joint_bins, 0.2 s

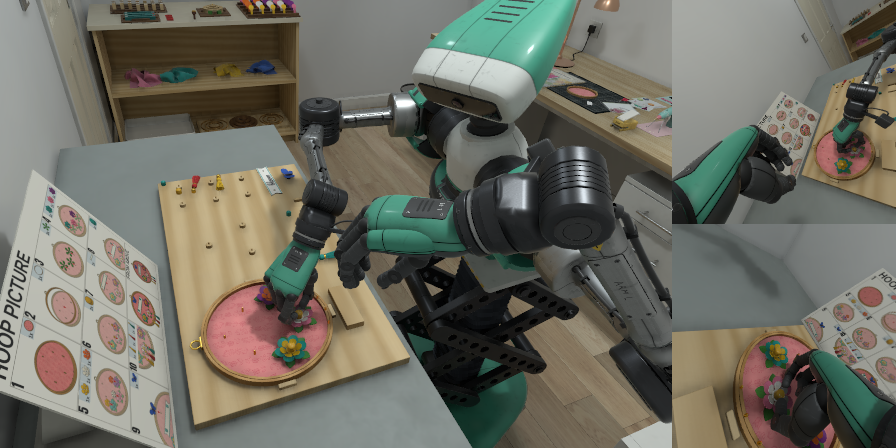R joints 102 9 -87 94 62 -65 46, 494 175 859, 0 0 -100, 71 71 0, 8, tips 17 30 107, 19 60 109, 7 44 63, -10 43 57, -22 41 51. L joints 88 88 -25 99 117 -88 -15, 440 383 1157, 20 -16 -97, -77 59 -26, 12, tips 15 -33 125, 21 -60 125, 4 -60 126, -12 -61 122, -28 -63 109. Torso joints 148. Base. Camera 583 724 1504, -21 -76 -61, -97 22 6

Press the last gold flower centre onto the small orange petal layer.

131 134 133 132 134 125 123 37 128 128 127 127 130 127 128 127 130 128 128 131 128 128 130 128 128 128 128 128 128 128 32 128 128 128 128 128 128 128 128 128 128 128 128 128 128 128 128 128 128 128
